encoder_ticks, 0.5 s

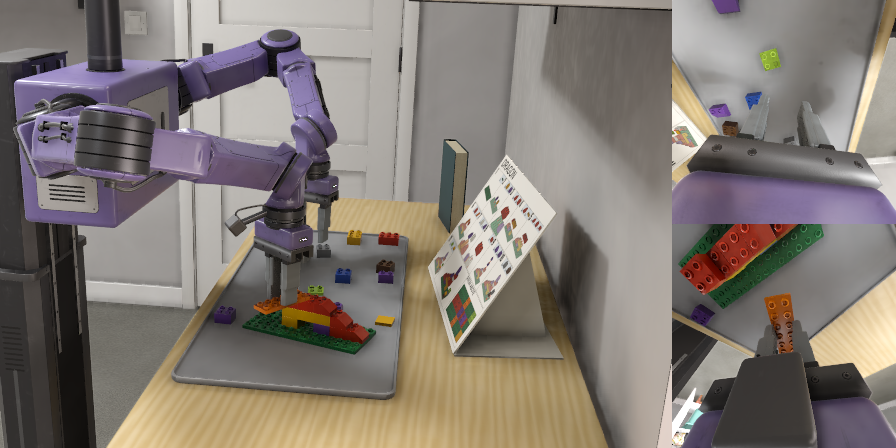R joints 110 52 62 121 -60 -88 39, 418 -179 119, -1 -1 -100, 80 -60 0, 25. L joints 114 47 57 123 73 81 -59, 406 154 114, 0 -1 -100, -96 28 0, 42. Torso joints 703. Base. Camera 688 -1427 655, -14 94 -31, 99 15 3
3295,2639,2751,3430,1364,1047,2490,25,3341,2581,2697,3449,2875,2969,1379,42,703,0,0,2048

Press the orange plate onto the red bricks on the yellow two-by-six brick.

3217,2417,2819,3277,1373,1075,2345,0,3412,2848,2522,3542,2742,2975,1233,42,703,0,0,2048
